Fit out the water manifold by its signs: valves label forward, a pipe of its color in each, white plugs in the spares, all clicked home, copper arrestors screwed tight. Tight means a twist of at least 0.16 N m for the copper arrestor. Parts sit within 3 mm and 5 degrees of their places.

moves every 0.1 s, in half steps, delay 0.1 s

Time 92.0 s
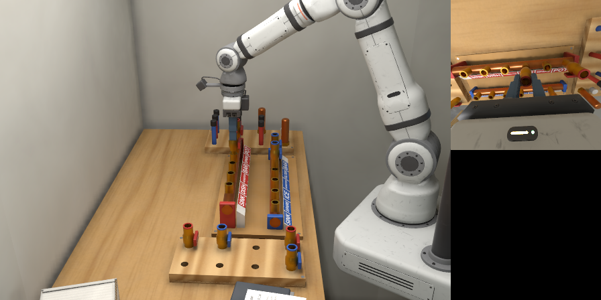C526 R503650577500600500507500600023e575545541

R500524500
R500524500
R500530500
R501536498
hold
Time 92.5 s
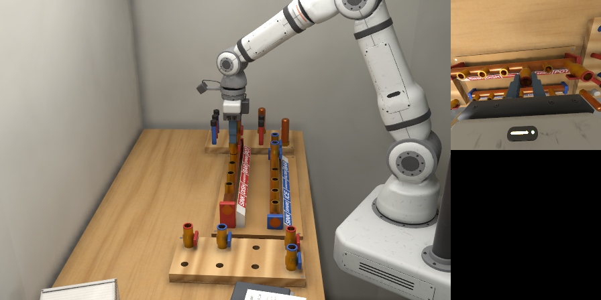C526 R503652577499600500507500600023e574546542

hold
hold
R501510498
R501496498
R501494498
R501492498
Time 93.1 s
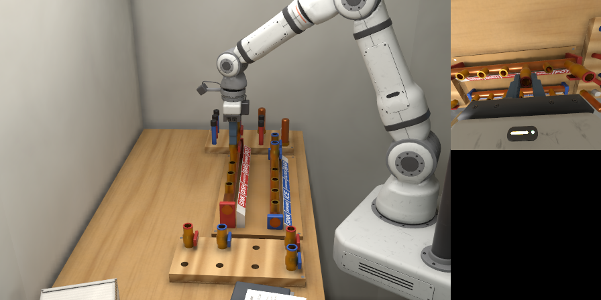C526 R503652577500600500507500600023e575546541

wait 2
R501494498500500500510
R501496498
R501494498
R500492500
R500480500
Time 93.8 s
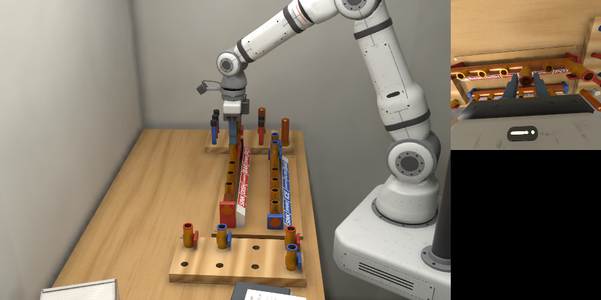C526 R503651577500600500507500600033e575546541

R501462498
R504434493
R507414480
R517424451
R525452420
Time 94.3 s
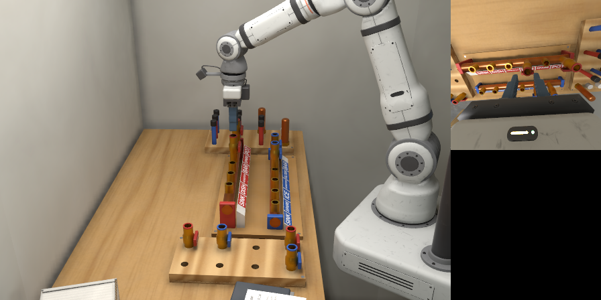C526 R504636574500600500507500600033e583542536

R529482403
R530506399
R530522399
R529528398
R529530398
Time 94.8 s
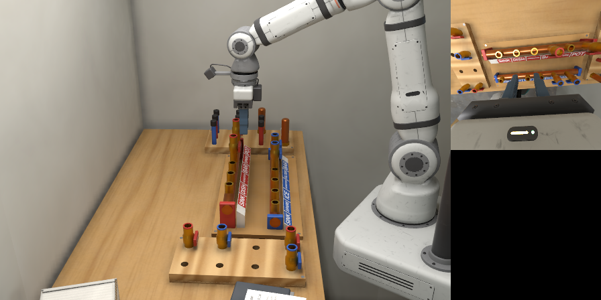C526 R512635548500600500507500600033e595538527

R529532400
R529532400
R530532399
R530532399
R530532399497500500500
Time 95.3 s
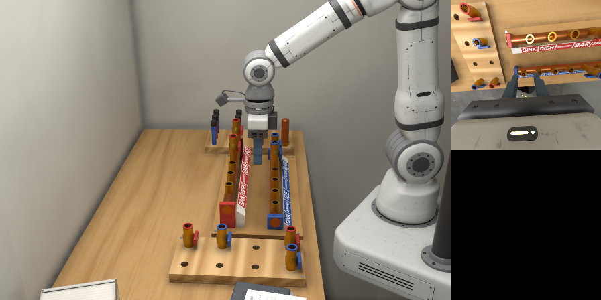C526 R520644521500600501507499600033e600538522

R529532398
R529532398
R529532398
R529532398
R527534399
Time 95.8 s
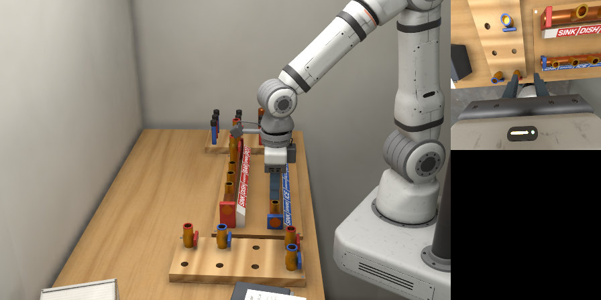C526 R528652494500600500507500600033e598538518

R528536402
R524538418
R519540436
R509536463
R502528486
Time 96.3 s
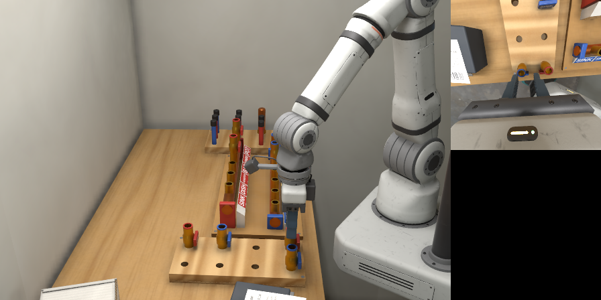C526 R534662473500600501507499600033e591540509

R501514498
hold
R500500500
hold
R499502502
R499514502
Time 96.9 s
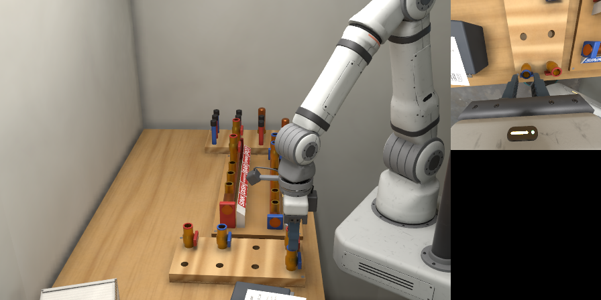C526 R534665472500600500507500600033e589540508

R499526502
R499530502
R499526502
R500520500
R500512500500500500492
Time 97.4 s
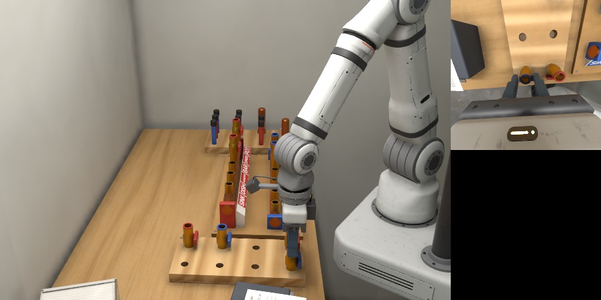C526 R534671473500600500507500600033e585542505

R500506500
R500502500500500500492
R500502500500500500492
hold
hold
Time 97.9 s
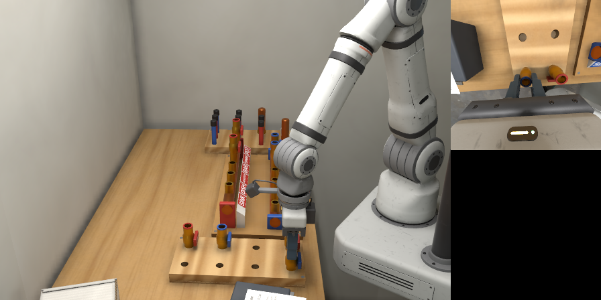C526 R534672473500600500507500600023e584542505

hold
R500500500500500500492
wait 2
R502482501
R502458501
R501426508
R498406520
R497408548
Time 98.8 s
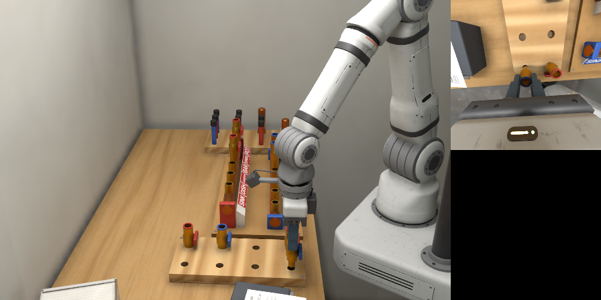C526 R534661474500600500507500600023e594539512

R497426577
R495450597
R496468608
R497482612
R496490614
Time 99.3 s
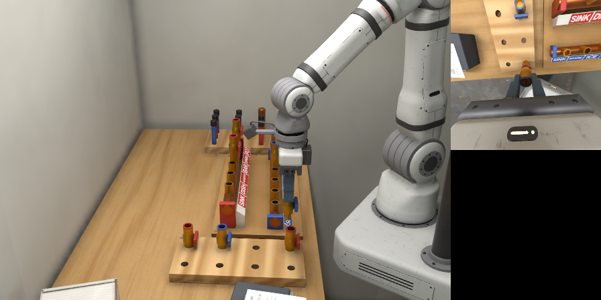C526 R533646496500600499507501600023e608537522

R495496615
R495496615
R496496616
R496496616
R495498615
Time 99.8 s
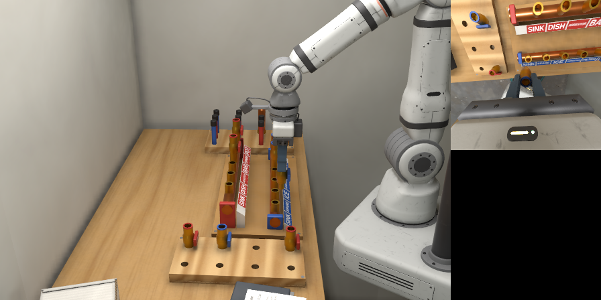C526 R532644526500600499507501600023e611537523

R495500612
R497508601
R497518582
R497524548
R497524519
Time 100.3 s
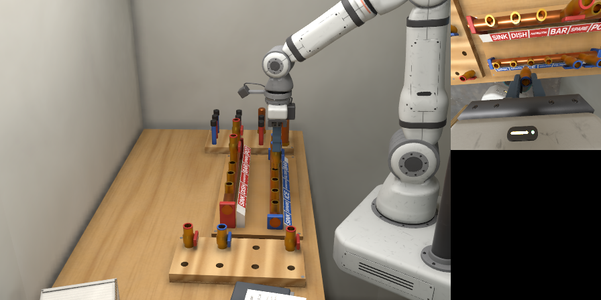C526 R531646551500600499507501600023e604537526

R500516503
hold
hold
hold
R500516500
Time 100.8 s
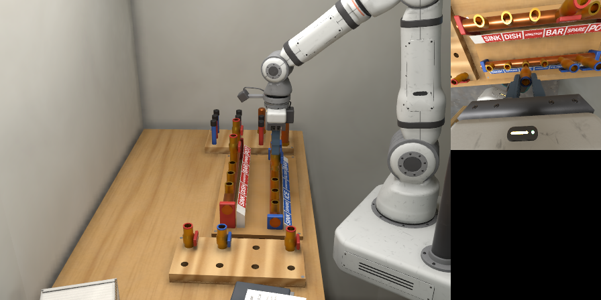C526 R531649552500600499507501600023e603537526

R500532500
R500534500
R500528500
R501524498
R500524500
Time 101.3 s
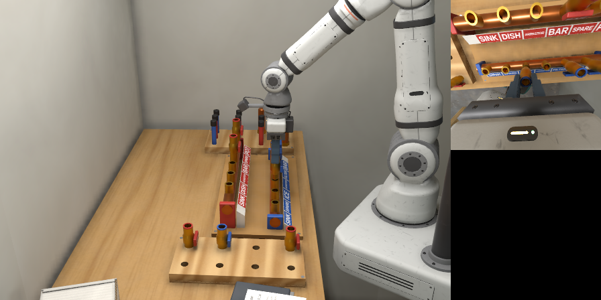C526 R531657552500600499507501600023e597538528

R500520500
R500518500
R500518500
R500522500
R500526500
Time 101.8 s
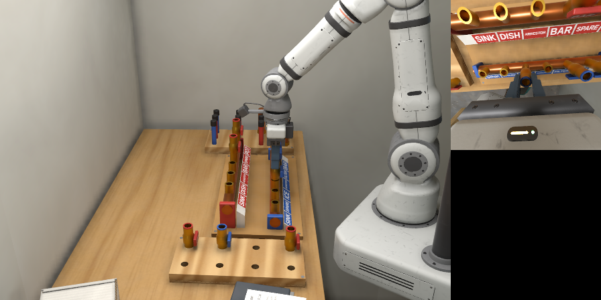C526 R531660552500600500507500600023e595538529

R500524500
hold
hold
R500510500
R500498500
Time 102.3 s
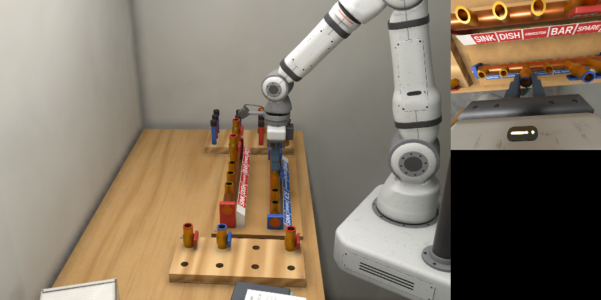C526 R531661552500600500507500600023e595538529

R500496500
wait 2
R500498500500500500510
hold
R500496500
R500492500
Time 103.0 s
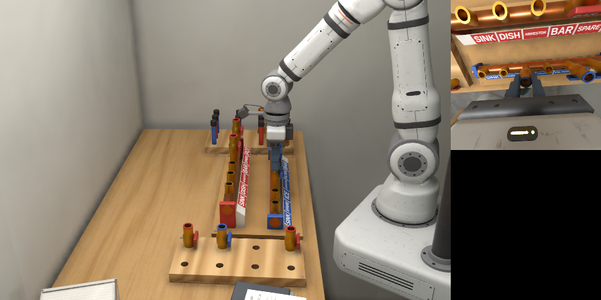C526 R531661552500600500507500600030e595538529

R500480500
R500464500
R497436495
R489414488
R469420465
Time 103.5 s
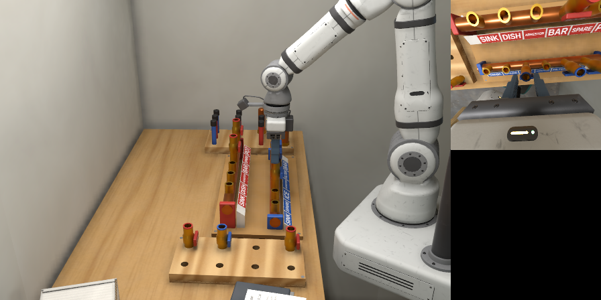C526 R531650552500600500507500600033e603537526

R448444444
R433474431
R427496425
R426512424
R426520424
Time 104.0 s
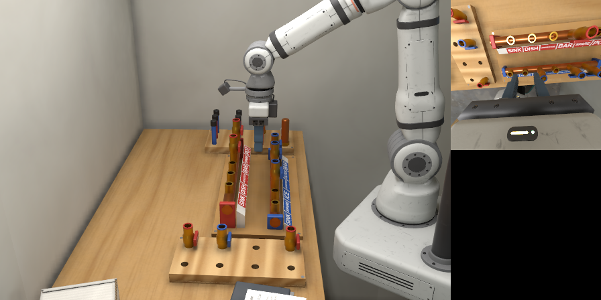C526 R515640536500600500507500600033e595538525

R428524424
R428526424
R428526424
R427526425
R428526424
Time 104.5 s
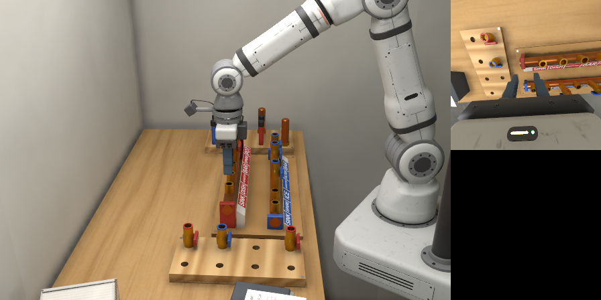C526 R496646515501600500507500600033e575544520

R428530424
R430538428
R438546435
R454554452
R471556469
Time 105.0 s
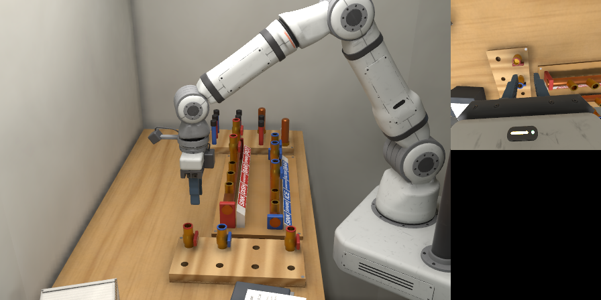C526 R479656497501600500507500600033e557554512

R485546487
R495532496
hold
R502504501
hold
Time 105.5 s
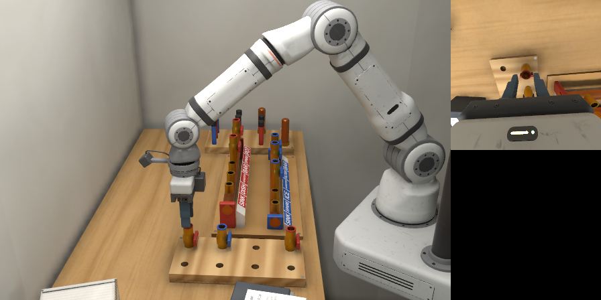C526 R476665494500600500507500600033e553557511

hold
R500512500
R500526500
R500532500
R500526500
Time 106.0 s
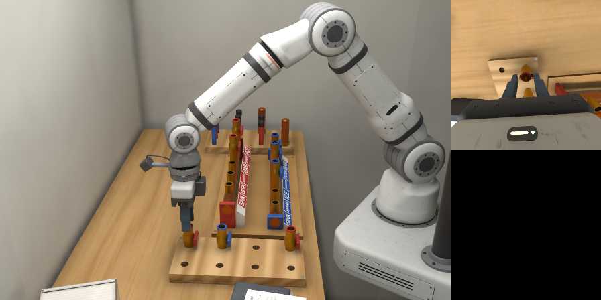C526 R476669494500600500507500600033e551558510

R502516501
R500510500500500500492
R500506500
R500504500
R500502500500500500492
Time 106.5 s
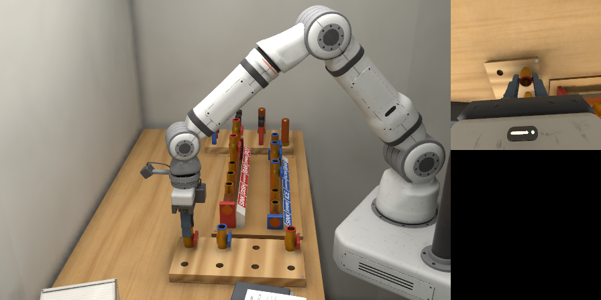C526 R476672494500600500507500600025e549559510

R500500500500500500492
hold
hold
R500500500500500500492
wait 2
R500484500
R502464501
R503434508
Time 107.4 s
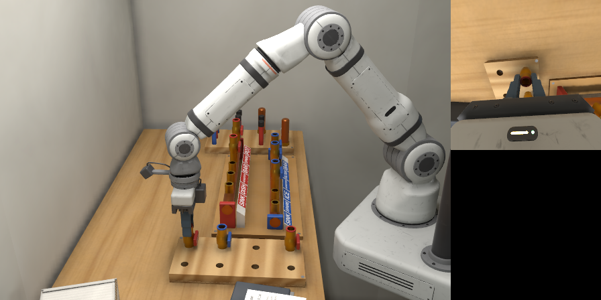C526 R476670494500600500507500600023e551558510

R508416518
R518412537
R528422556
R535436573
R538450581
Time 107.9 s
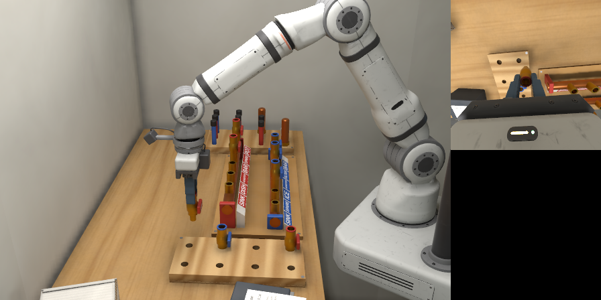C526 R480650504500600499507501600023e564549517

R541462587
R544468589
R546472591
R544474592
R543476591
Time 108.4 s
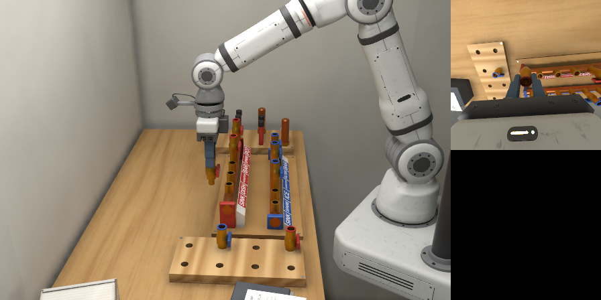C526 R492641527500600499507501600023e577543525

R541478587
R535490576
R528504559
R516516533
R506518511
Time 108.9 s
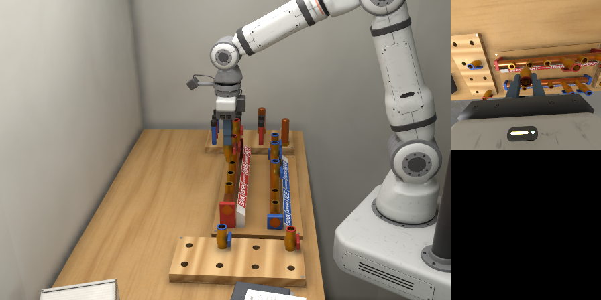C526 R501638547500600499507501600023e583541529

R500512500
hold
R500500500
hold
R500502500
R500514500
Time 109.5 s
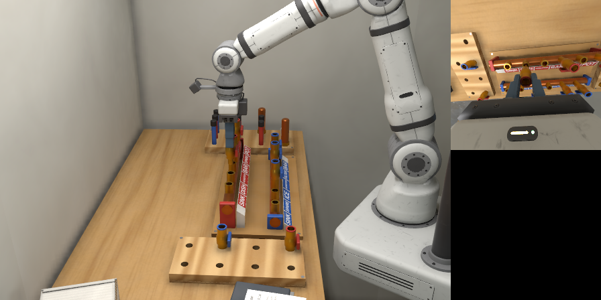C526 R501641547500600500507500600023e582541529

R500528500
R500532500
R500528500
R501524498
R500524500
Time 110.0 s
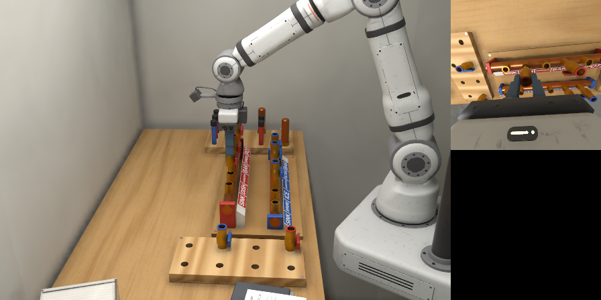C526 R501648547500600500507500600023e579543530

R500520500
R502520501
R500522500
R500524500
R500530500
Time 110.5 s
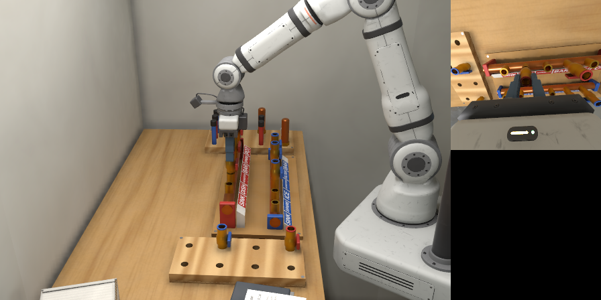C526 R501651547500600500507500600023e577543531

R501534498
R503534500
hold
hold
R500510500
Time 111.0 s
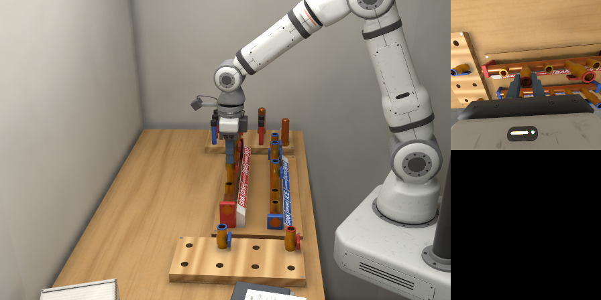C526 R501652547499600500507500600023e577543531

R500496500
R500494500
hold
hold
R500496500500500500510
hold
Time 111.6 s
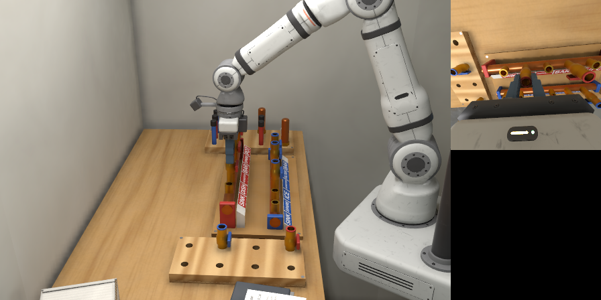C526 R501652547500600500507500600023e577543531

R500494500
R503492500
R503482500
R501464498
R502436494
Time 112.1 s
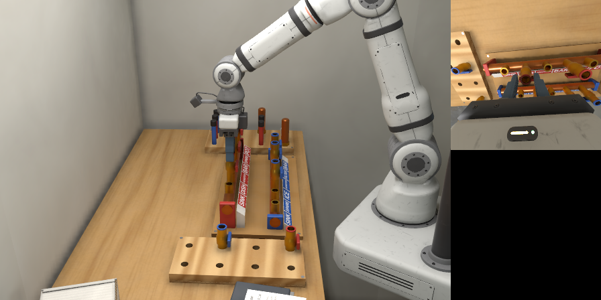C526 R501648547500600500507500600033e579542530

R509420487
R525432463
R538460438
R547494419
R550518416
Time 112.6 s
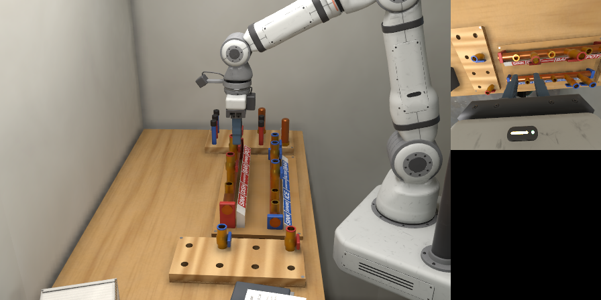C526 R508635535500600500507500600033e593539525

R550536416
R550544419
R550546419
R550546419
R547546419
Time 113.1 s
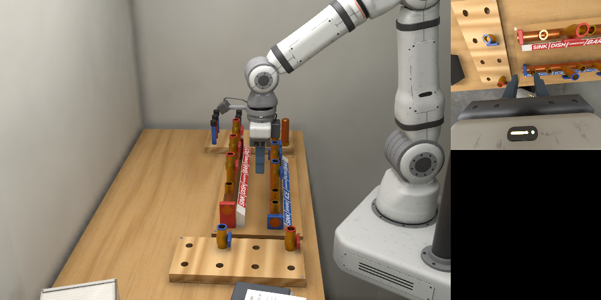C526 R522646513500600500507500600033e600538522

R547548419
R547548419
R546548423
R538548438
R528548453
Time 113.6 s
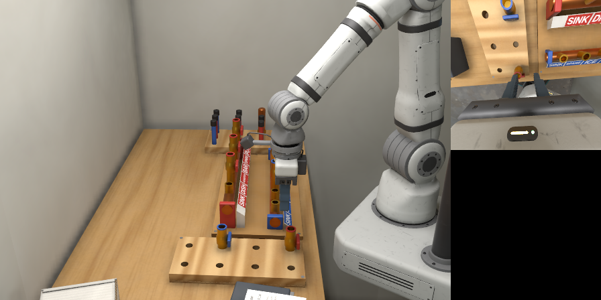C526 R534658493500600501507499600033e598538518

R514540475
R505528491
hold
hold
R500500500
